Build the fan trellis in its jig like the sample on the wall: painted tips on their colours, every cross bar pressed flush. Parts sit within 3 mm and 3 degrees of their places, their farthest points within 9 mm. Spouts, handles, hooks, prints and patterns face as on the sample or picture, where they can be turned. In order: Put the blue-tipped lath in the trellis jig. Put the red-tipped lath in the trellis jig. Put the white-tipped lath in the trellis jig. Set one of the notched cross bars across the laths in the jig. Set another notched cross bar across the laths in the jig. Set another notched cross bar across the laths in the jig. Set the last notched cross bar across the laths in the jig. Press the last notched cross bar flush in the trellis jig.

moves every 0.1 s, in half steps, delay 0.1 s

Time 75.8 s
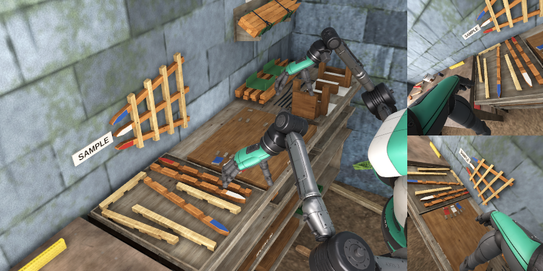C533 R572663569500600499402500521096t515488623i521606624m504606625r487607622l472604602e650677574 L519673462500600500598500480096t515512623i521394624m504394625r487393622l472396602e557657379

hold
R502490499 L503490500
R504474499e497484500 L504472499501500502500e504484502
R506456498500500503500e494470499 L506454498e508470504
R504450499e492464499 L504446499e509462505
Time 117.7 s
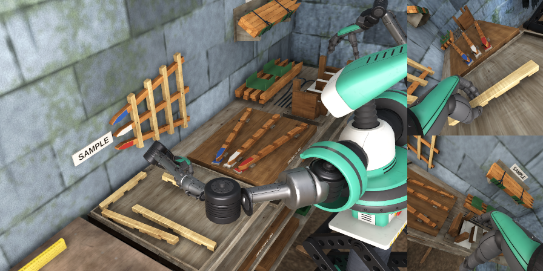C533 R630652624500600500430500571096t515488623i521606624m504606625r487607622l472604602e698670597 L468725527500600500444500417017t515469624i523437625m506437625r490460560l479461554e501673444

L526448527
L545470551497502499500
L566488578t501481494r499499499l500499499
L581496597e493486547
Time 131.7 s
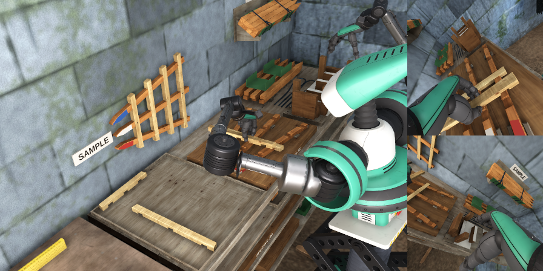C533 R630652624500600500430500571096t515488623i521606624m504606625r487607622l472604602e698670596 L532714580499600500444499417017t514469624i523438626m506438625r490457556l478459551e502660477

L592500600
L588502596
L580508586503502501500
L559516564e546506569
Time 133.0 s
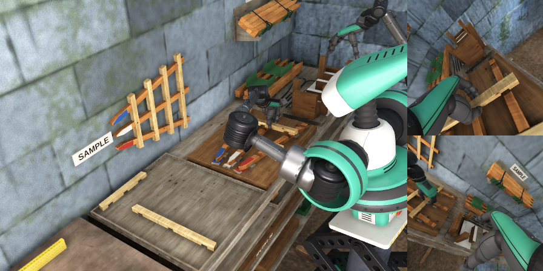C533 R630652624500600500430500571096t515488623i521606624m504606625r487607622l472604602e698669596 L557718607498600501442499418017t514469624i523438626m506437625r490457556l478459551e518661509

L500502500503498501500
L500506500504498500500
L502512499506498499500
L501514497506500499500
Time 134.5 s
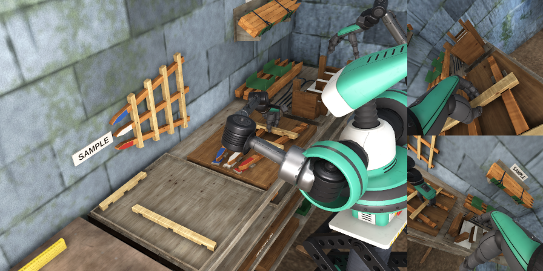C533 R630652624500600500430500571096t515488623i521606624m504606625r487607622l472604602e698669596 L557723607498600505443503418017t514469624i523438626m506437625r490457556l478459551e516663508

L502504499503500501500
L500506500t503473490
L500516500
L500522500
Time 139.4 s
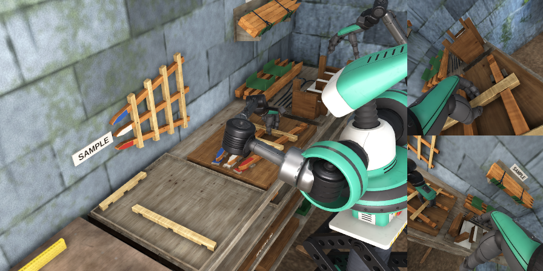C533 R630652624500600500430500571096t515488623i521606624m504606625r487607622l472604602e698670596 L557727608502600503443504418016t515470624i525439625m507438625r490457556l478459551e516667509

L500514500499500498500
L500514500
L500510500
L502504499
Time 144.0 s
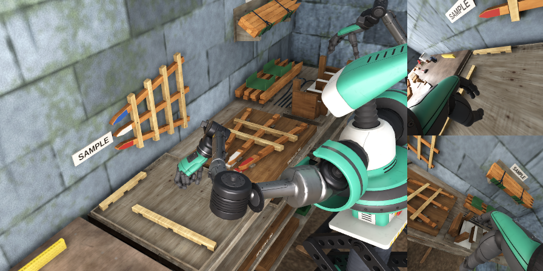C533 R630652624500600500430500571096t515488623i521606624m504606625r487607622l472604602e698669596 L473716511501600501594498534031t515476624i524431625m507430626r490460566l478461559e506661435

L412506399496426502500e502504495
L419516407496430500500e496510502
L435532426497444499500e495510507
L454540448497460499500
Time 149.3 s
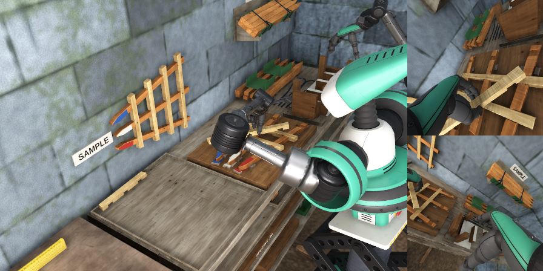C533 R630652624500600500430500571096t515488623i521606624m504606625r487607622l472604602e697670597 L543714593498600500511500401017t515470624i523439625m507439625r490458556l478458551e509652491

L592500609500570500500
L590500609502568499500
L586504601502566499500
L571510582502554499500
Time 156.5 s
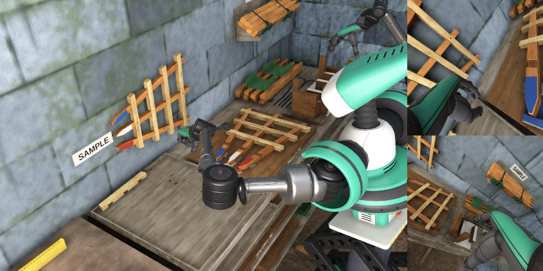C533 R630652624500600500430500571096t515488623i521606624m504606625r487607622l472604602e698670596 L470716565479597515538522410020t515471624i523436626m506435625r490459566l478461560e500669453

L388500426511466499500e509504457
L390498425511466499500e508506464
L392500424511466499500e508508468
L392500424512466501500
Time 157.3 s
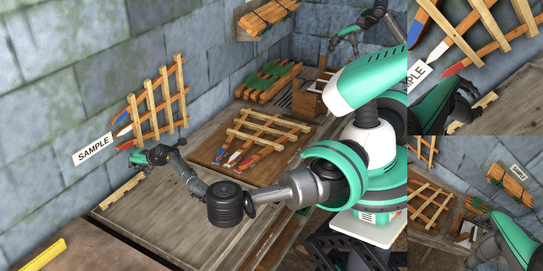C533 R630652624500600500430500571096t515488623i521606624m504606625r487607622l472604602e698669596 L427719536473595519573532440020t515471624i523436626m506435625r490459566l478461560e502673441

L456544494503490501500
L481526499
L498510501
hold
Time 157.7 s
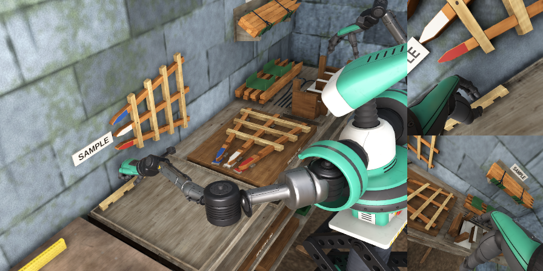C533 R630652624500600500430500571096t515488623i521606624m504606625r487607622l472604602e698669596 L419726534472594519577534446020t515471624i523436626m506435625r490459566l478461560e501676445

hold
hold
L497502504
L494502506
L490504510
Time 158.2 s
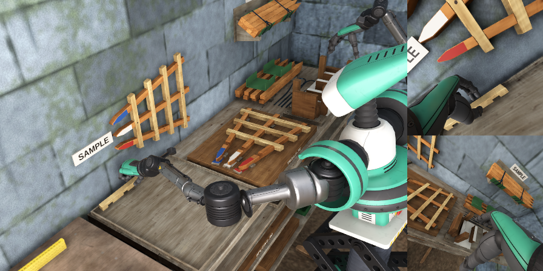C533 R630652624500600500430500571096t515488623i521606624m504606625r487607622l472604602e698669596 L419727534472594519577534446020t515471624i523436626m506435625r490459566l478461560e501676445

L488506511
L491512509
L497518504e498500508
L500516500499500498500e498496505
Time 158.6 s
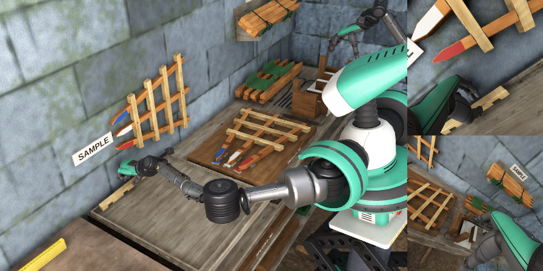C533 R630652624500600500430500571096t515488623i521606624m504606625r487607622l472604602e698669596 L417728536472594519577534446020t515471624i523436626m506435625r490459566l478461560e501677448

L502510499496500493500
L504500495484500479500
L511496492476500468500
L511498492477500469500
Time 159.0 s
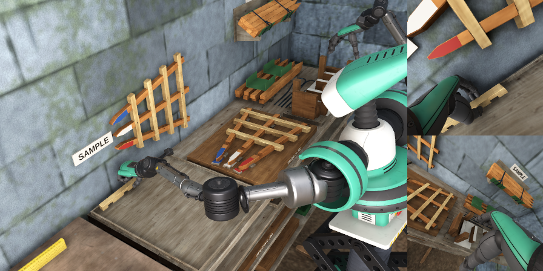C533 R630652624500600500430500571096t515488623i521606624m504606625r487607622l472604602e698670596 L417730535477596515579528445020t515471624i523435626m506435625r490459566l478461560e500676450

L509504495484500479500
L507508496489500483500
L507510496490500485500t500498500i500504499
L505508497492500489500t500500501i500506500
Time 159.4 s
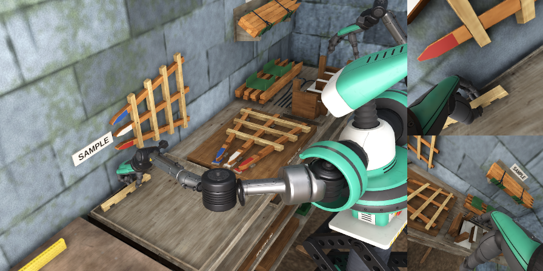C533 R630652624500600500430500571096t515488623i521606624m504606625r487607622l472604602e698670596 L420731534494600503581507442021t515471624i523436626m506435625r490459566l478461560e499674457

L502506499494500494500t500499500i500501500
L502502499498500496500t501491498i500503499m500504499r500500499l501500499
Lt502483495i499506498m500507498r500500497l501500497
Lt502480493i499509497m499509497
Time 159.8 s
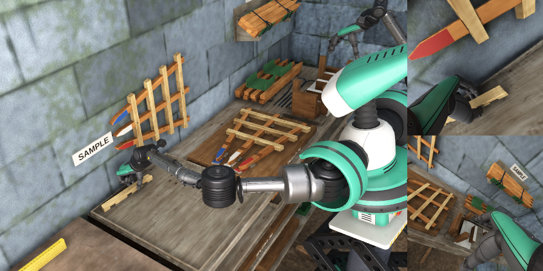C533 R630652624500600500430500571096t515488623i521606624m504606625r487607622l472604602e698670596 L421732533499600499582500442020t515471625i524437626m506435625r490459566l478461560e499674460

Lr500500497l501500497
Lt502481494i498511496m499510496r500500497
L499496498l500500498
L499490498r500500497l500500498
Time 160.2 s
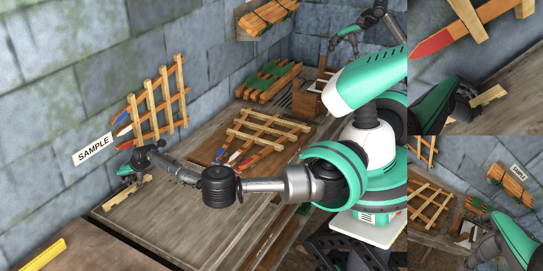C533 R630652624500600500430500571096t515488623i521606624m504606625r487607622l472604602e698670596 L421732533500600499582500442017t515469624i524437625m506436625r490460562l479461556e499674460

L508472494
L525448482i499510497r500500497l500499498
L532430479
L526422486500498500500e507468467
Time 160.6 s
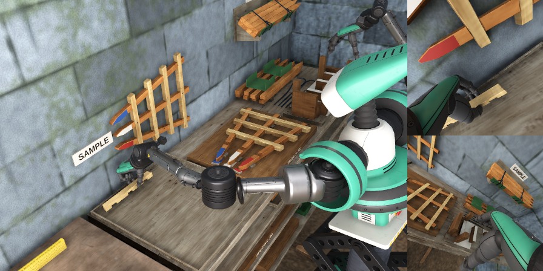C533 R630652624500600500430500571096t515488623i521606624m504606625r487607622l472604602e698670596 L423727532500600499582500442017t515469624i524438625m506437625r491460559l479460554e499673456

L529434503500490500500r499499498l500499498
L544456522499478498500
L567482541499464498500
L590492558499452498500r500498499l500499499
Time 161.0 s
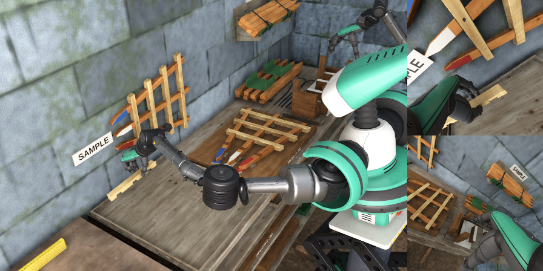C533 R630652624500600500430500571096t515488623i521606624m504606625r487607622l472604602e698670596 L429715532500600500586500448017t515469624i524438625m506436625r490459557l478459551e500667451

L605498569498444501500e499474548
L611498572498440501500
L614500573499440498500
L617500571499440498500
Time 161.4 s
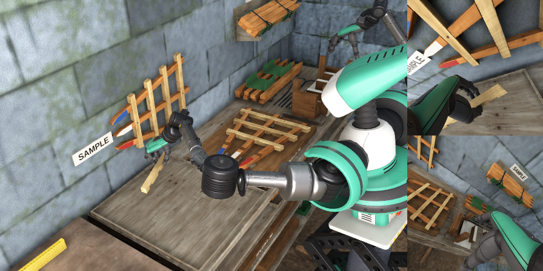C533 R630652624500600500430500571096t515488623i521606624m504606625r487607622l472604602e698670596 L448714544500600499598500482017t515469624i524438625m506436625r490457556l478458551e500663459

L619502570499440498500e515482610
L622502567499440498500e525484618
L623500566498438496500e535490622
L625502565496438497500e547496622
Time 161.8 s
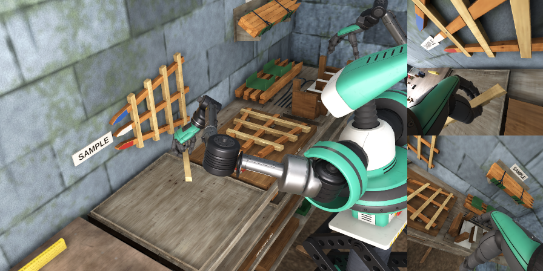C533 R630652624500600500430500571096t515488623i521606624m504606625r487607622l472604602e698670597 L471714558500600500597500523017t515469624i524438625m506436625r490457556l478458551e503660479

L628502566496440497500e566478624
L629502563496440497500e582470620
L623500561499442498500e588480610
L616506556499444498500e589500600
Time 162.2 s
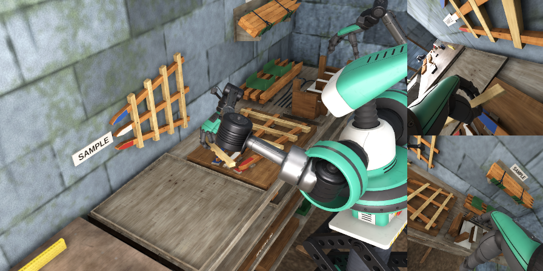C533 R630652624500600500430500571096t515488623i521606624m504606625r487607622l472604602e698670596 L496714571501600498580500561017t515469624i524438625m506436625r490457556l478458551e515656503

L594512545499454498500e572522575
L563518530500470500500e547528550
L532520517500484500500e526524527
L512516505e511510512
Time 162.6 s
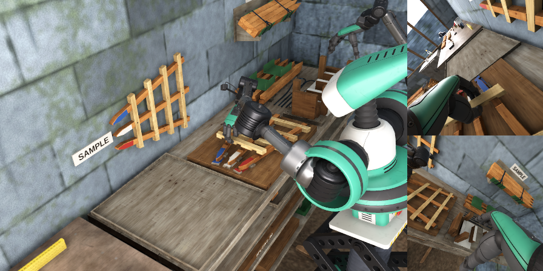C533 R630652624500600500430500571096t515488623i521606624m504606625r487607622l472604602e698670596 L515716580501600498557501582017t515469624i524438625m506436625r490457556l478458551e529659519

L503510501
hold
hold
hold
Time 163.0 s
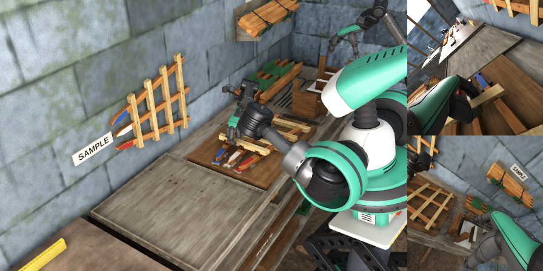C533 R630652624500600500430500571096t515488623i521606624m504606625r487607622l472604602e698670597 L517718581501600498554501584017t515469624i524438625m506436625r490457556l478458551e531660521

L497506499499498498500t501480494m500509497
L496512500
L497518499499498498500
L497518499499498498500
L499516498
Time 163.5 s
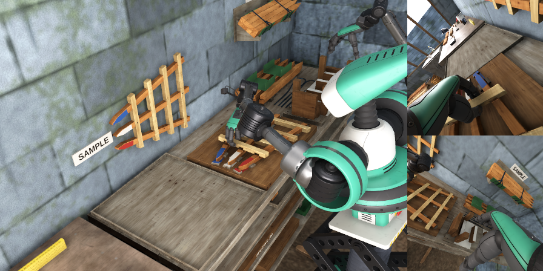C533 R630652624500600500430500571096t515488623i521606624m504606625r487607622l472604602e698670596 L516721581502600498553501585017t515469624i524438625m506436626r490457556l478458551e531662521

L500512500e498514501
Le498510501
hold
hold
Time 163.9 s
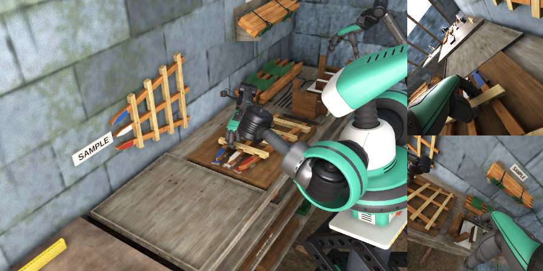C533 R630652624500600500430500571096t515488623i521606624m504606625r487607622l472604602e698670596 L516723581503600497553501585017t515469624i524438625m506436625r490457556l478458551e531664522

L500502500501498502500
hold
L500500500500498500500
L500500500500498500500
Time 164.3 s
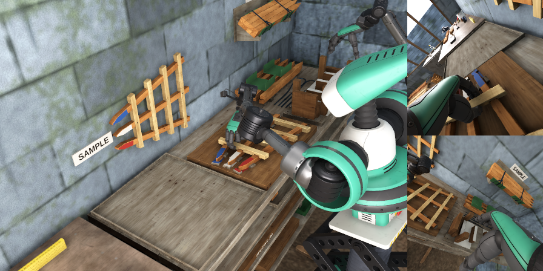C533 R630652624500600500430500571096t515488623i521606624m504606625r487607622l472604602e698670596 L516723581502600498552501585017t515469624i524438625m506436625r490457556l478458551e531664522

hold
L500500500502498499500
hold
hold
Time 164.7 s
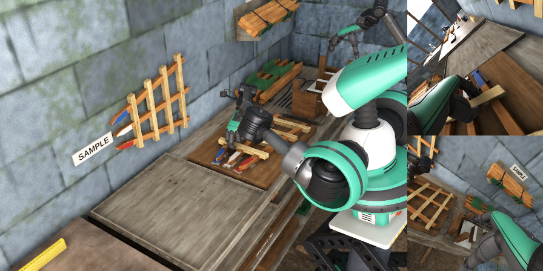C533 R630652624500600500430500571096t515488623i521606624m504606625r487607622l472604602e698670596 L516723581503600498551500586017t515469624i524438625m506436626r490457556l478458551e531664522

hold
L500500500500498500500
L500500500501496502500
hold
Lt503480493m500510496
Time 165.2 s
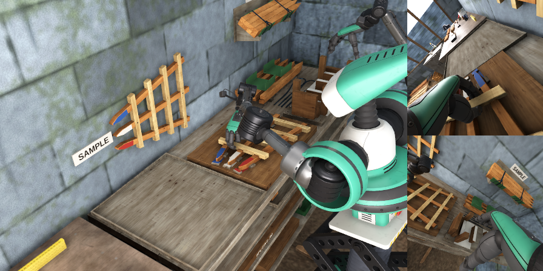C533 R630652624500600500430500571096t515488623i521606624m504606625r487607622l472604602e698670596 L516723581502600498549500587017t514469624i524438625m506436626r490457556l478458551e531665522

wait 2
L500500500500498500500t505472489i497514495m499514494
Lt505470487i497516494m499515493
L500502500500496500500
L500502500500494500500
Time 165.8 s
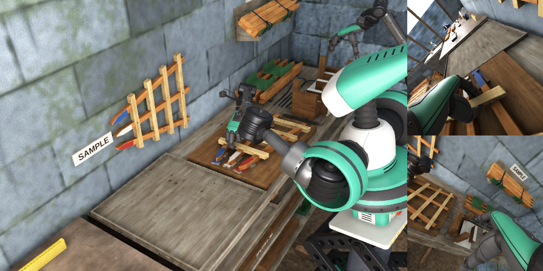C533 R630652624500600500430500571096t515488623i521606624m504606625r487607622l472604602e698670596 L516723581502600498549500587016t514468624i523438625m507436625r490457556l478458551e531665522

hold
hold
L500502500500498500500
hold
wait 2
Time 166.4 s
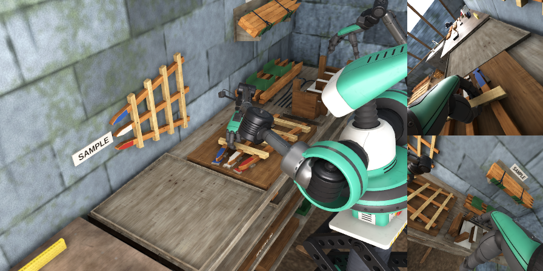C533 R630652624500600500430500571096t515488623i521606624m504606625r487607622l472604602e698670596 L516724581502600499546500589016t514468624i524438625m508436625r490457556l478458551e531665522

L501502502500498500500
L501502502500496500500t507470487m498515493e507498505
L501502502500494500500e509494504
L501502502500494500500
hold
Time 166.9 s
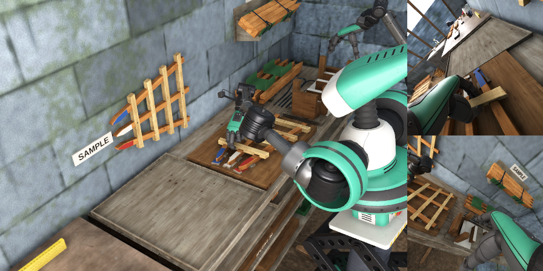C533 R630652624500600500430500571096t515488623i521606624m504606625r487607622l472604602e698670596 L516724581502600498544501590016t514468624i524438625m507435625r490457556l478458551e532665523

L500500500
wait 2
L500504500
L499506498499500503500
L499508498
L499510498500500504500
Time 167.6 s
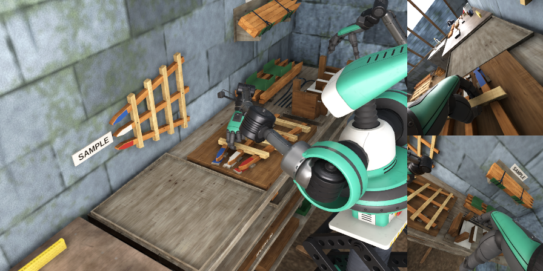C533 R630652624500600500430500571096t515488623i521606624m504606625r487607622l472604602e698670597 L516724581501600498543501590016t514468624i524438625m507435625r490457556l478458551e533665523

L500510500
L500508500t508470487m498516493
L501506502
L503508501
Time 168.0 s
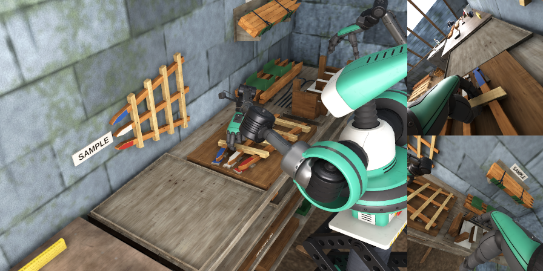C533 R630652624500600500430500571096t515488623i521606624m504606625r487607622l472604602e698670597 L516725582500600498543502590016t514468624i524438625m507436625r490457556l478458551e532665523

L503510501
L500512500e496512497
L500516500e496518500
L500518500
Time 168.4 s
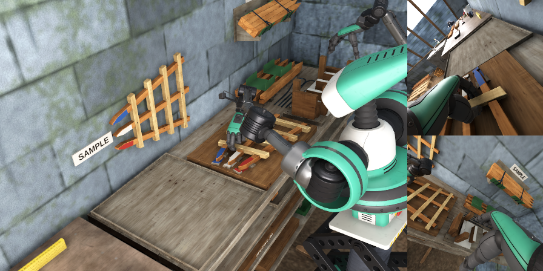C533 R630652624500600500430500571096t515488623i521606624m504606625r487607622l472604602e698670596 L516726582499600499543502590016t515468624i524438625m506436625r490457556l478458551e533666523

L500520500
hold
L500514500t504470488i498514495m500514495
L500510500
L501506502
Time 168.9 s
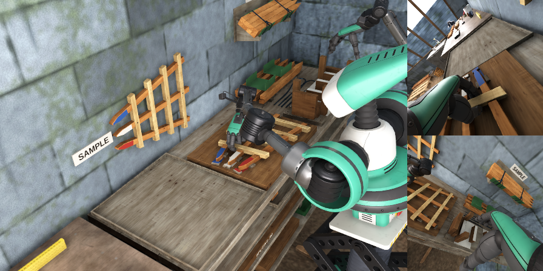C533 R630652624500600500430500571096t515488623i521606624m504606625r487607622l472604602e698670596 L516726581499600499543502590016t514468624i524439625m507436625r490457556l478458551e532667523

L500502500
L500502500
L500502500
hold
hold
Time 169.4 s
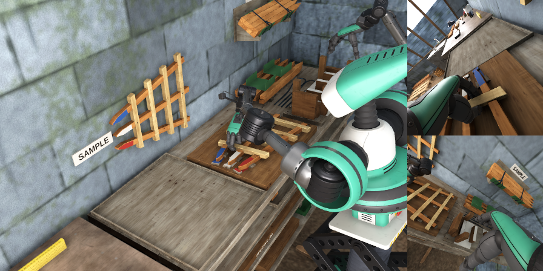C533 R630652624500600500430500571096t515488623i521606624m504606625r487607622l472604602e698670597 L516726581499600498543502590016t514468624i524438625m507436625r490457556l478458551e532667523

Lm498515494
L500502500500502500500
L500500500500504500500
L500498500500504500500
hold
L500498500500502500500
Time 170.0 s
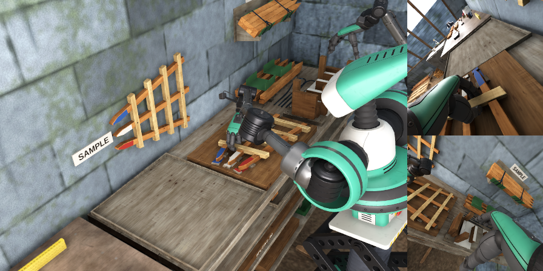C533 R630652624500600500430500571096t515488623i521606624m504606625r487607622l472604602e698670597 L516726581499600498545502589016t514468624i524438625m506436625r490457556l478458551e532666523

hold
hold
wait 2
L500498500500502500500
L499498498500504500500
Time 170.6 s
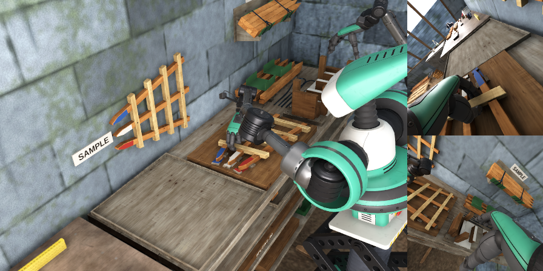C533 R630652624500600500430500571096t515488623i521606624m504606625r487607622l472604602e698670597 L516725581499600498546502589016t514468624i524438625m506436625r490457556l478458551e532666523

L499496498500506500500
hold
L500498500500504500500
L500498500
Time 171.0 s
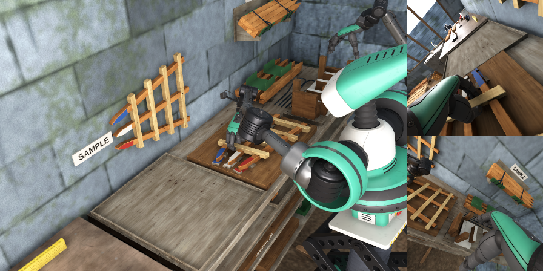C533 R630652624500600500430500571096t515488623i521606624m504606625r487607622l472604602e698670597 L516725581499600498548502588016t515469624i524438625m506436625r490457556l478458551e531666522

hold
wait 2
L499502498t502484495i499508498m500507497
Lt501500500i500501500m500501500
L500500500t500501500i500499500m500499500
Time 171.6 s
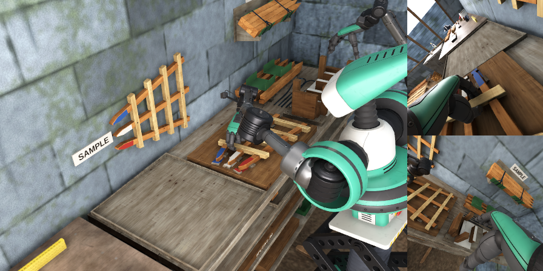C533 R630652624500600500430500571096t515488623i521606624m504606625r487607622l472604602e698670597 L516725581499600498549502587017t515469624i524438626m506436625r490457556l478458551e531666522

L500498500t500501500i500498500m500498500
L500496500t500501500i500498500m500498500
L500494500t500502500i500497500m500498500
L500488500t500506500i500495500m500495500r500500503l500502503
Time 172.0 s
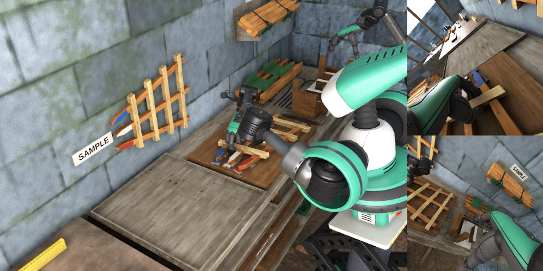C533 R630652624500600500430500571096t515488623i521606624m504606625r487607622l472604602e698670597 L516725581499600498549502587022t515472625i524436626m506434625r490457556l478458551e531666522

L502480499t500505500m500497500r500501504l500501503e504482500
L503466496t500503500i500497500r500502507l501502506e506468499
L511458492500502500500l501501503e502460492
L539466475499508498500r500499503l500500502e487454475
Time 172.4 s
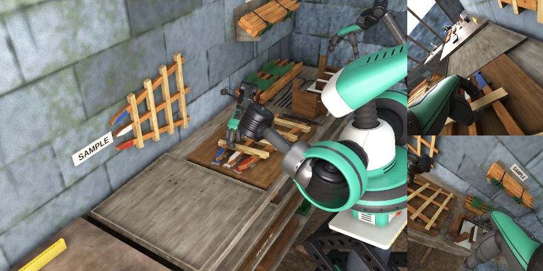C533 R630652624500600500430500571096t515488623i521606624m504606625r487607622l472604602e698670597 L516720581499600498549502587031t515477625i524431626m506430625r490459562l478460556e531662522

L567484455500512496500r500500502l500500502e479442466
L569496452500512496500r500500502e488444468
Re498500501 L552496461500508496500t500499500r500501502e499452478
L527500479498504496500l500500501e504474491
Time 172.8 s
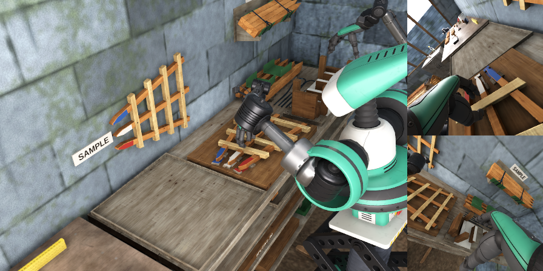C533 R630652624500600500430500571096t515488623i521606624m504606625r487607622l472604602e698669596 L527717574501600499556501583031t515477625i524430626m506430625r490459565l478460558e529651516

Ll500500501
hold
hold
hold
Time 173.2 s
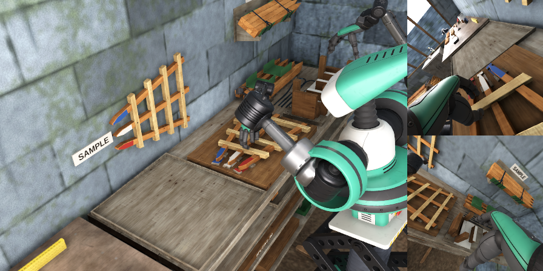C533 R630652624500600500430500571096t515488623i521606624m504606625r487607622l472604602e698670597 L530717572502600498556500583031t515476625i524430626m506430625r490460566l478460559e529648515

Ll501501501
L502500499
L501506502499500498500
L503512501498500496500
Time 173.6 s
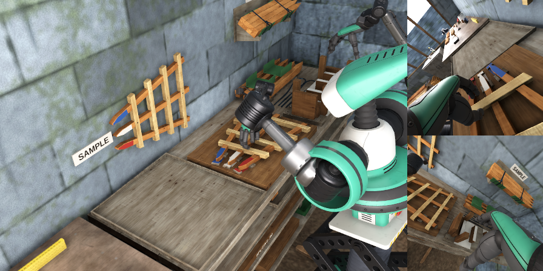C533 R630652624500600500430500571096t515488623i521606624m504606625r487607622l472604602e698670597 L530717572502600498556500583031t515476625i524430626m506430625r490460566l479461560e529648515

L502524499
L501532497t500496500i500504500m500503500
L501532497t500494500i500506500m500505500
L500520500t500494500i500506500m500505500
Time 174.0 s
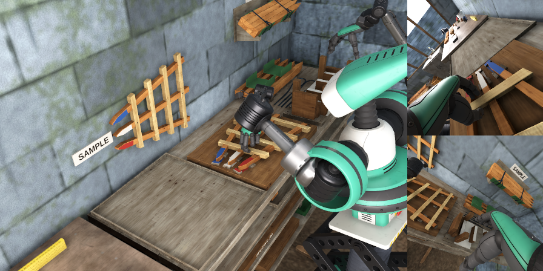C533 R630652624500600500430500571096t515488623i521606624m504606625r487607622l472604602e698670597 L530722572504600497556500583027t515474625i524433626m506432625r490460566l479461560e529651516

L500510500t500495500i500506500m500505500
Lt500495500i500501500m500501500
Lt500496499i499504499m500502499
Lt501488496i499507497m500505497r500500498l500499498
Lt502482493i498511496m500509496r500500497l501500497
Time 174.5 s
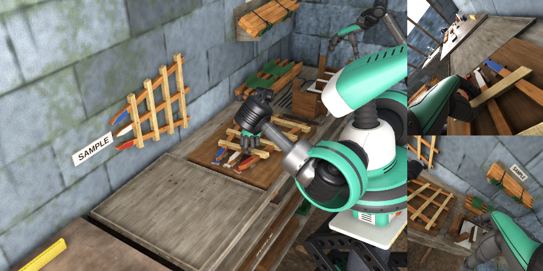C533 R630652624500600500430500571096t515488623i521606624m504606625r487607622l472604602e698670597 L530724572504600497556500583019t515469625i524436626m506435626r490460566l479461560e529652516

Lt503474489i498515494m499513494l501500497
Lt503471488i497516494m499514494r500500497l501500497
L500498500500502500500i497516494r500500497
L500496500r500500497l500500498
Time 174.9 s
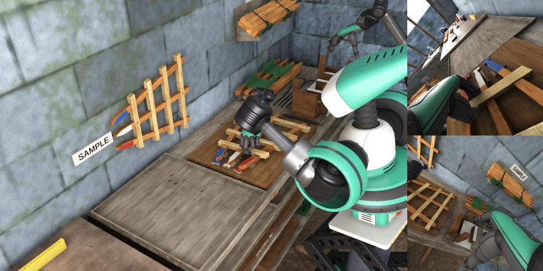C533 R630652624500600500430500571096t515488623i521606624m504606625r487607622l472604602e698670597 L530724572504600497556500583016t515468624i524437625m506436625r490460562l479461556e529652516

Lr500500497l500500498
L501496497500502500500l500500498
Lr500499497l500499498
hold
